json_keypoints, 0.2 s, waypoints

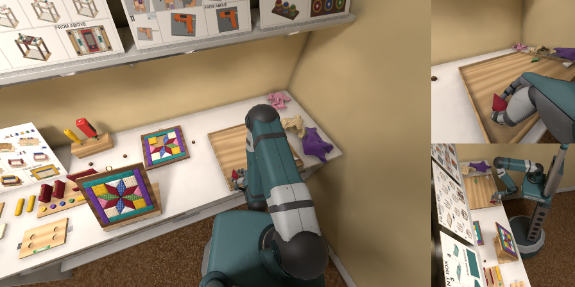R 386 137 20, 31 63 -71, 90 -44 0, 20, tips 15 24 124, 15 73 125, 7 44 68. Base. Head 9 56. Camera 10 184 864, 55 9 -83, 15 -99 0
{"arm": {"points": [348.2, 61.0, 105.6, 367.8, 145.6, 20.5, 403.3, 128.0, 20.4], "thumb": [14.8, 23.5, 124.5], "index": [14.7, 72.6, 125.1], "middle": [6.7, 43.6, 67.9]}, "base": [0.0, 0.0, 0.000], "head": [0.154, 0.977]}

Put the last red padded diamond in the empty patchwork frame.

{"arm": {"points": [348.4, 61.8, 116.4, 374.1, 142.5, 30.4, 397.0, 131.2, 30.5], "thumb": [15.2, 28.8, 123.7], "index": [15.2, 67.3, 124.3], "middle": [6.7, 43.6, 67.3]}, "base": [0.0, 0.0, 0.001], "head": [0.155, 0.977]}
